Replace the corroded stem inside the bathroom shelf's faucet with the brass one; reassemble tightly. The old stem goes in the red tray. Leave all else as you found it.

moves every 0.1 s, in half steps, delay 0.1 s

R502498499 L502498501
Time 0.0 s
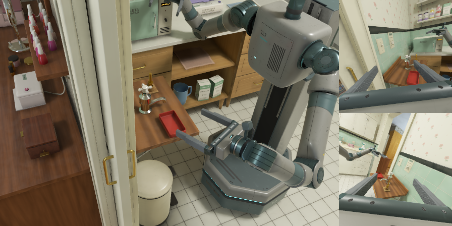C544 R500678614483507402404477515128e560742684 L525690440425514565566501576128e636734422

R502494499 L502494501
R502482499e498484499 L502482501e498484499
R504466501e500468500 L504466499e499468502
R504448501e500450500 L504450499e500452500
R504436501e495440503 L504438499e496442499
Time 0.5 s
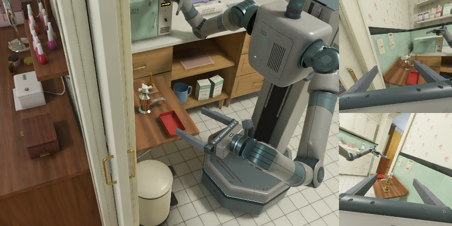C544 R500675614483507402404477515128e560739684 L525688440425514565566501576128e636732422

R504436499e495440503 L502436501e496440499
R502436499e495440503 L502436501e496442499
R502444499e498444499 L502442501e498446499
R502442501e498446501 L504442499e498446499
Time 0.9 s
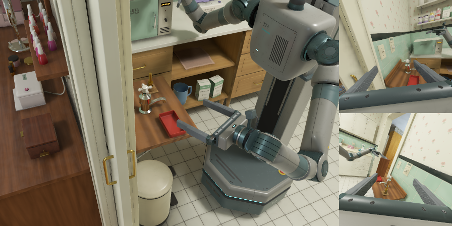C544 R500665614483507402404477515128e560729684 L525677440425514565566501575128e636722422

R504446501e498448499 L504446499e498448499
R504446501e498448499 L504448499e498450499
R504448499e500450500 L502450501e498450501
R502450499e501450498 L502450501e498450501
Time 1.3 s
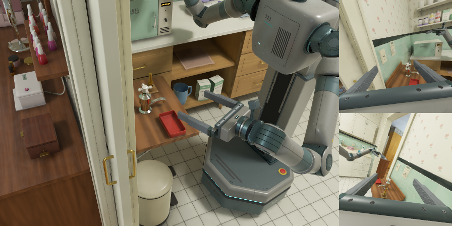C544 R500656614483507402404477515128e560720684 L525668440425514565566501576128e636713422

R502456499e503454497 L502454501e501452504
R502468501e505464495 L504468501e503464505
hold
hold
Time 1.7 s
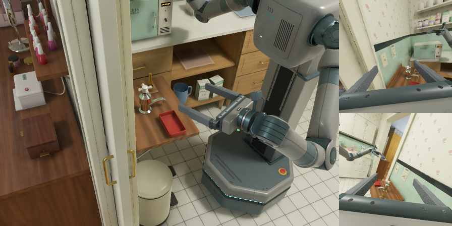C544 R500648614484507402404477514128e560712684 L525661440425514565566501576128e636705422

L502498499
hold
hold
hold
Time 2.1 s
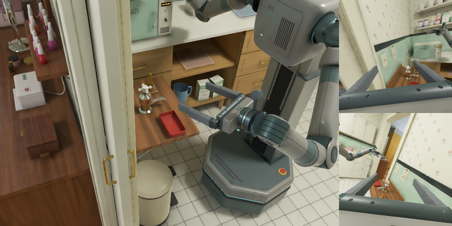C544 R500648614483507402404477515128e561712684 L525660440425514565566501576128e636704422

R501508480504502499460
R498522456507504496460
R492540425513506491462
R489552406518508488500
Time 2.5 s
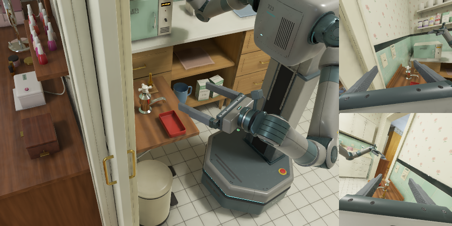C544 R499649611483509402404477515088e561712684 L525660440425514565566501576128e636704422

R488560393520510487500
R488564387522510487500
R488564385520510487500
R486564384522510487500
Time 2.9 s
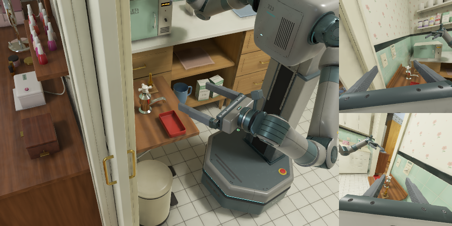C544 R497659594479521405403483518072e560709685 L525660440425514565566501576128e636704422

R486564386520510487500
R486564386522510487500
R487562389520510487500
R489560391520510489500
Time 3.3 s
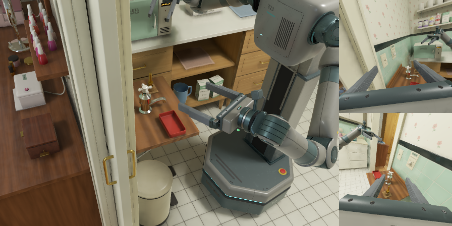C544 R494671574476534409403488521072e551700687 L525660440425514565566501576128e636704422

R489554404517510490500
R492548417517510492500
R491542427515508492500
R491542429515508492500e422518420
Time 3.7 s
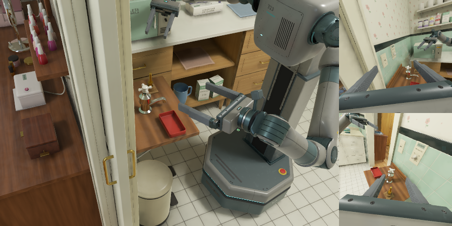C544 R492681557474546415404492525072e536686686 L525660440425514565565501576128e637704422

R490544423515508490500e426564386
R490548414515508490500e428580364
R490552402518508488500e427570349
R487556395520510489500
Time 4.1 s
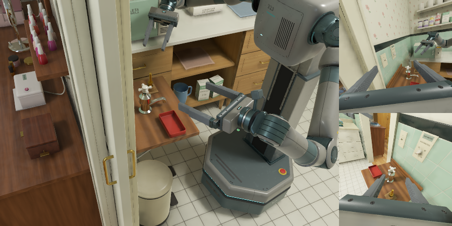C544 R490689544473555421404495529072e524692670 L525660440425514565566501576128e637704422

R489558391522510487500
R489556395522510489500
R493548411517508490500
R495536434512506493500
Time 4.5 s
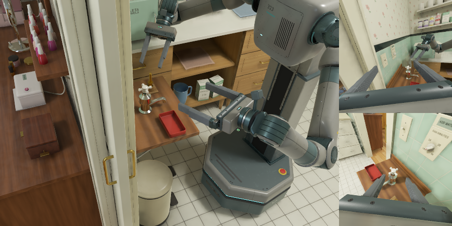C544 R487699526474566429406499534072e513701644 L525660440425514565566501576128e637704422

R497520464507504496500
R500508485
hold
hold
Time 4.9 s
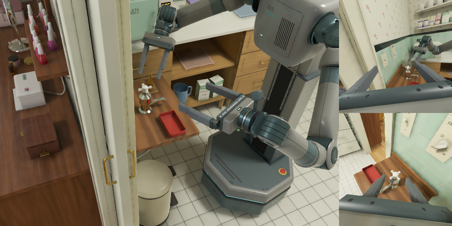C544 R486704517474571434407500536072e510703632 L525660440425514565566501576128e637704422

hold
hold
hold
R501496502
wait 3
R498512491
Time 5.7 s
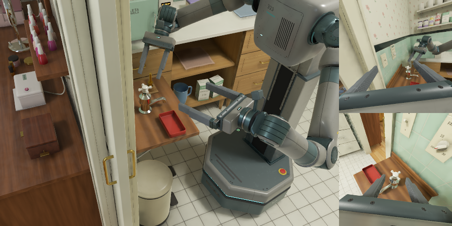C544 R486704517474571434407500536072e510703632 L525660440425514565566501576128e637704422

R492526477
R487542463
R485546456
R486546459
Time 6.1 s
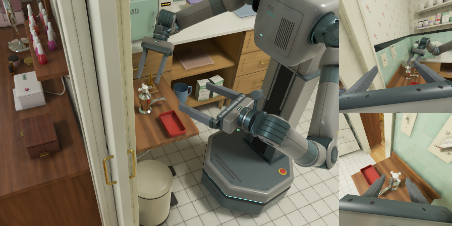C544 R485709513474571434407500536072e511705629 L525660440425514565566501576128e637704422

R489538464498500499500
R493524479
hold
R500500500500500500500
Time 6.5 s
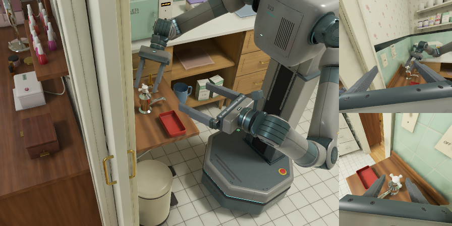C544 R483715507475571434407500536072e513709625 L525660440425514565566501576128e637704422

hold
hold
R502498501500500500460 L501498502500500500460
R502498501500500500460 L501498502500500500460
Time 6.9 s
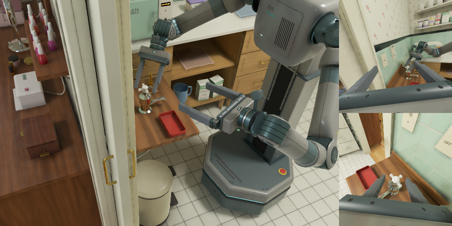C544 R482715507475571434407500536072e513709624 L525660440425514565566501576125e637704422

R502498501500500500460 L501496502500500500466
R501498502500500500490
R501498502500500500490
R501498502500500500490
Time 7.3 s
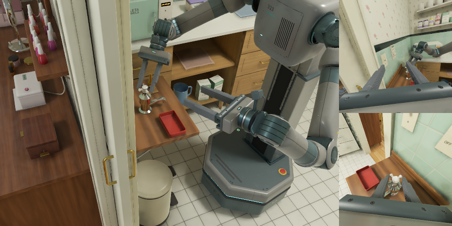C544 R482715507475571434407500536046e512709624 L525660440425514565566501576076e637704422

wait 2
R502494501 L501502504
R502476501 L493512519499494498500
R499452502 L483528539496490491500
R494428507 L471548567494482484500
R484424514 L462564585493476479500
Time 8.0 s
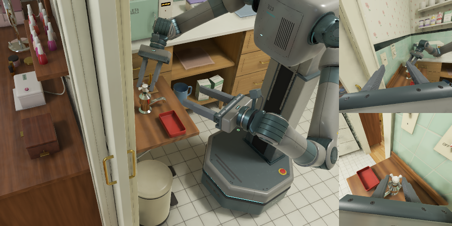C544 R482712507475571434407500536046e511707624 L524662442424516563564500577076e637705423

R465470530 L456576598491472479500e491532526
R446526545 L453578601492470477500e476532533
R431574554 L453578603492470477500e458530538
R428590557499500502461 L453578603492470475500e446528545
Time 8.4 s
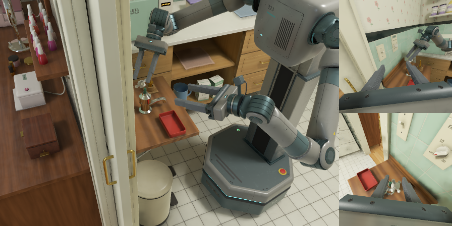C544 R477706510475571434407500536038e509703626 L517674457418529550551497586076e637710426

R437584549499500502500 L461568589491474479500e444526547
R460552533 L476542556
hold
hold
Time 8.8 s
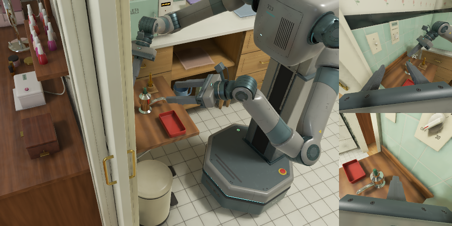C544 R466720519475571434407500536000e513705635 L509686473416541535537495593076e628714434

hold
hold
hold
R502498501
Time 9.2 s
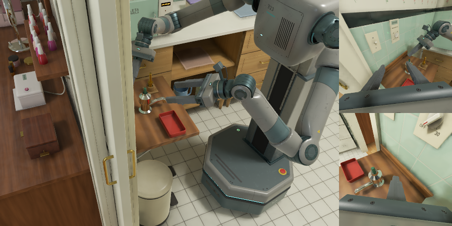C544 R466720519475571434407500536000e513706636 L509687473416542535536495593076e628714434

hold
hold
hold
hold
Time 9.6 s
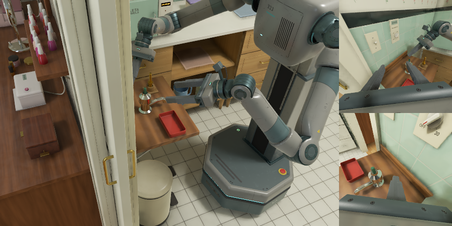C544 R466721519474571434407500536000e513706636 L509687473416542535536495593076e628714434

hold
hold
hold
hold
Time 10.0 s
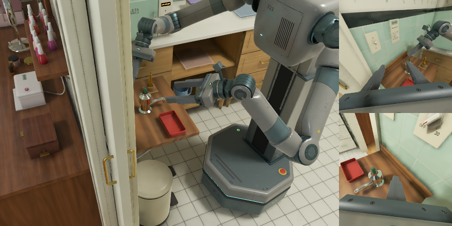C544 R466721519475571434407500536000e513706636 L509687473416542535536495593076e628714434

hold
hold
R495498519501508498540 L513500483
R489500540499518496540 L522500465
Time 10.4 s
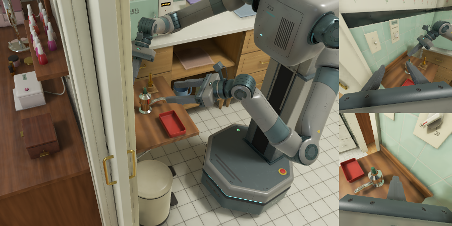C544 R466721519475571434407500536000e513706636 L509687473416542535536495593076e628714434

R479500569500530494540 L531502448
R474502586500540492534 L534500443
R467502597501544490500 L535502441
R466504601501546490500 L535502439
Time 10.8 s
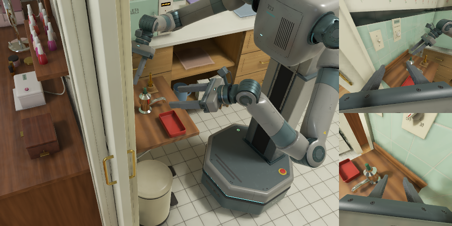C544 R462721529468572438413503549062e516705642 L513687466416542535536495593076e634713431

R466504603499548489500 L535502439
R467504605501548490500 L533502439
R467504605501548490500 L533502441
R469506604501548488500 L531502448
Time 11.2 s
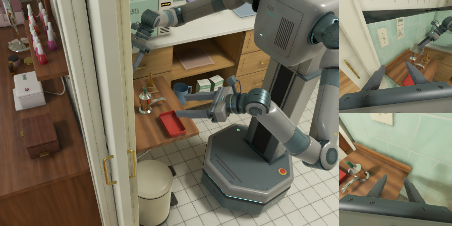C544 R456722546457574448430509571062e520704652 L519688456416542535536495593076e642712426

R470510602501548488500 L522500467
R470512600501548490500
R473518596501546490500 L504498495
R474524593501546490500
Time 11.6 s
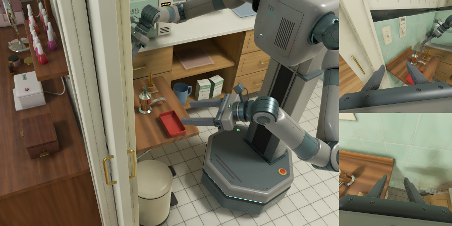C544 R451724563449577462454513588062e523703659 L522688449416541535536495593076e648710424

R478532587501548490500
R482536582501548490500
R485544577501548490500
R486550573501548488500
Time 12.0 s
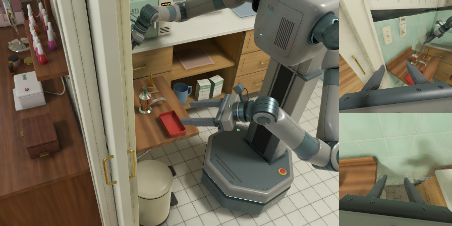C544 R446729579446581476480515597062e526704662 L522688449416542535536495593076e648710424

R487558569501548490500
R490564566501546490500
R494572560501546490500
R495576555501548490500
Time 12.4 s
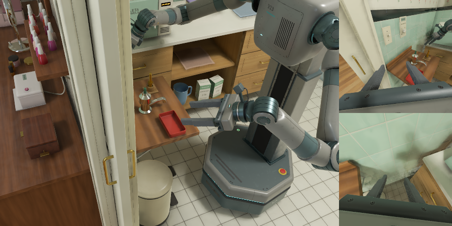C544 R444739591447584492509515598062e528707661 L522688449416542535536495593076e648710424

R497582549501548490500
R500590546501548488500e500518477
R500592544501546488500e491500487
R502592544501546490500e487496488
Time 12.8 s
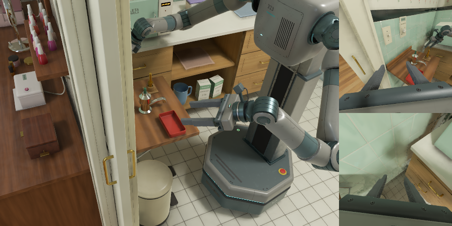C544 R443753599452588506537514592062e531713657 L522688449416542535536495593076e648710424

R503592542501546490500e486496484
R503594540499548489500e481496478
R503594540499548489500e480496474
R503594540499548489500e479500469
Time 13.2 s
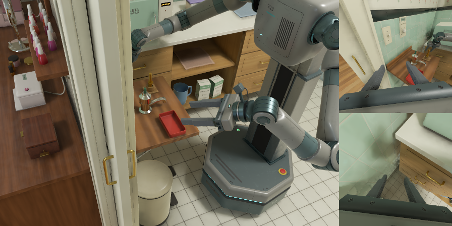C544 R443769607462591518561510578062e528712655 L522688449416542535536495593076e648710424

R503592540501546490500e480504461
R504592538501546490500e477504456
R504590538501546490500e476504450
R504588536499544489500e478510444
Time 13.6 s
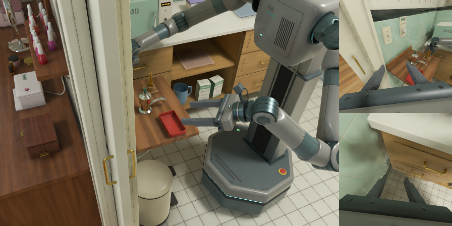C544 R443786614474593527581505558062e525712650 L522688449416542535536495593076e648710424

R504574532500538492500e479506447
R504560524500530494500e481502455
R503534513501518498500e485496471
R502514507
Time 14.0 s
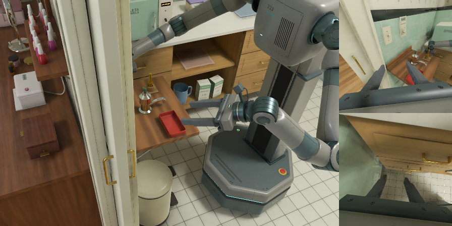C544 R443800619487594532593500537062e521713642 L522688449416542535536495593076e648710424

R504500501500502500500
hold
hold
hold
hold
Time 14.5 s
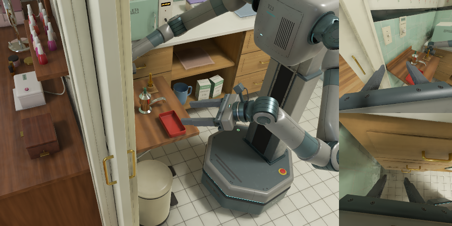C544 R443802620489594532594500533062e521712641 L522688449416542535536495593076e648710424

L504498501
R501496498 L506496502
hold
hold
hold
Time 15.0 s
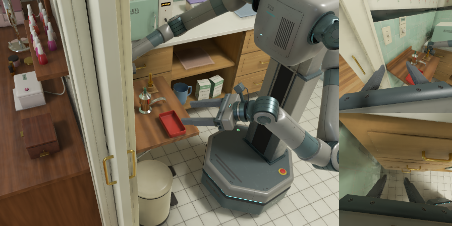C544 R443802620489594532594500533062e520712640 L523688449416542535536495593076e648710424

R502498501
R502502501 L502502501
R502508501e497512495 L502508501e495512503
R502514501e497520495 L502516501e493522502
R502522501e497528497 L502524499e493530502
R502530501e497534495 L502530499e496534501
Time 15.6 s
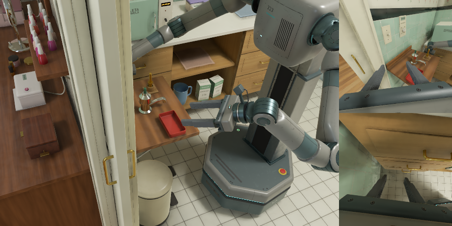C544 R443804620489594532594500533062e520714640 L523690449416542535536495593076e648712424

R502538501e497542495 L502540501e498542501
R502546499e498550493 L502548501e498548501
R502554501e498554491 L502556501e499554502
R502560501e499556487 L502560501e501558504
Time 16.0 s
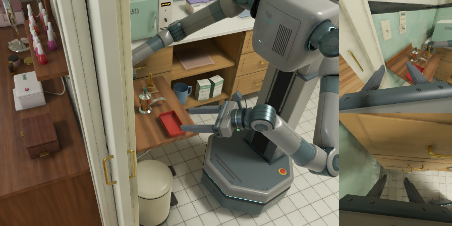C544 R443811620489594532594500533062e520720640 L523698449416542535536495593076e648718424

R500556500e499554489 L504556501e501556502
R500552500e498554491 L504554501e499554502
R502550501e498552493 L502552501e498554499
R502552501e499552496 L502552501e498554501
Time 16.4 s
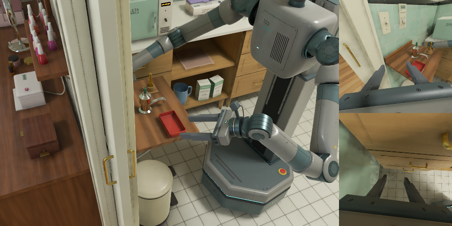C544 R443821620489594532594500533062e521730639 L523708449416542535536495593076e648728425

R502552501e499554496 L502552501e498554501
R502550501e497554495 L502552501e498554501
R502546501e499552496 L502548499e496552499
R502548501e499552496 L502550499e498552499
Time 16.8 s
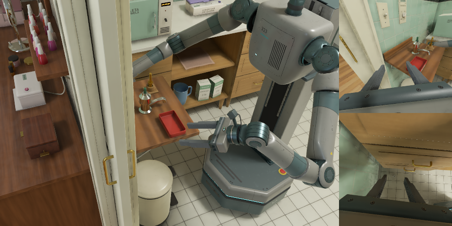C544 R443831620489594532594500533062e521739639 L523717449416542535536495593076e648737425

R502548501e499552496 L502548501e496552499
R502552501e498554493 L502552501e498554501
R502550499e497552495 L502550501e498552501
R500548500e497552495 L502550501e498552501
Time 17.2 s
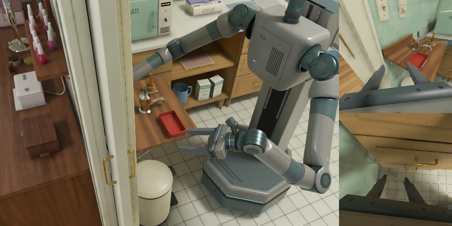C544 R443840620489594532594500533062e521748639 L522726449416542535536495593076e648746425

R500546500e497552495 L504548501e498552499
R500546500e499554496 L504548501e496552499
R502552501e499554496 L502550501e498554499
R502552501e499554496 L502552501e498554501
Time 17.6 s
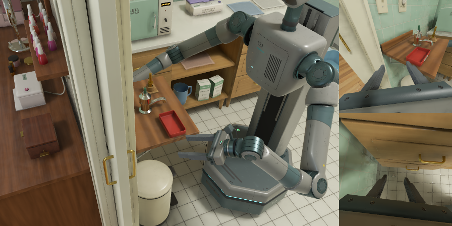C544 R443848620489594532594500533062e520757639 L523735449416542535536495593076e648755425

R502552501e499552496 L502552501e498552501
R500548500e499552496 L502550501e498552501
R502550501e499554496 L502550499e498552501
R502550499e499554496 L502550499e498552501
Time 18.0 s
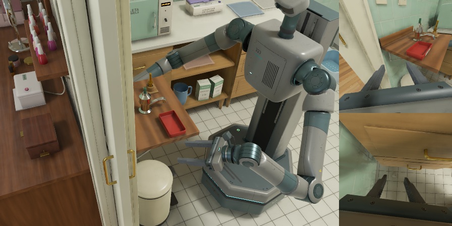C544 R443858620489594532594500533062e520766639 L523744449416542535536495593076e648764425

R502548499e499552496 L502550501e498552499
R500546500e499552498 L502548501e498552499
R500548500e499552498 L502550501e498552499
R500552500e499554496 L502552501e498554501
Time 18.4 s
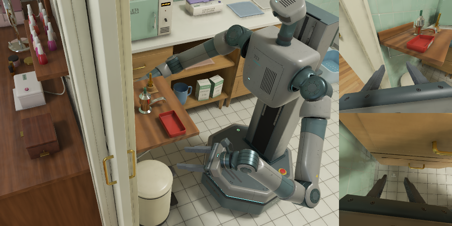C544 R443866620489594532594500533062e521775639 L523753449416542535536495593076e648773425

R502554501e500554494 L502554501e498554501
R502550501e499552496 L502550501e498552501
R502548501e499552496 L502548501e498552501
R500546500e499552498 L502548501e498552501
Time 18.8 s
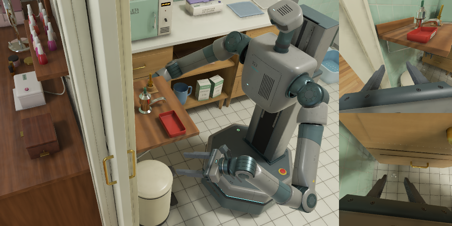C544 R443876620489594532594500533062e520784639 L523762449416542535536495593076e648782425

R500550500e499554496 L502550501e498554501
R500550500e499554496 L502552501e498554499
R502550501e499554498 L502552501e498554499
R502550501e499554498 L502552501e498554499
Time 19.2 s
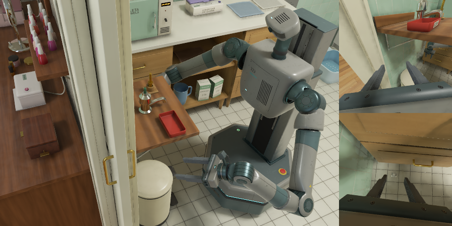C544 R443884620489594532594500533062e520793639 L523771449416542535536495593076e648791425

R502552501e499554496 L502552499e498554501
R500552500e499554496 L502552499e498554501
R500550500e499554496 L502550501e498552499
R500544500e498552499 L502546501e496550499
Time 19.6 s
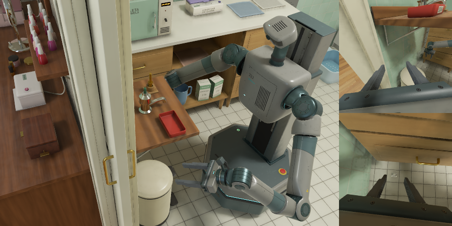C544 R443894620489594532594500533062e520802639 L523780449416542535536495593076e648800425

R502538501e499550504 L502538501e493548496
R502530501e499542502 L502530501e492540498
R502522501e498530499 L500522500e494528498
R501514498e499518496 L500514500e498516501
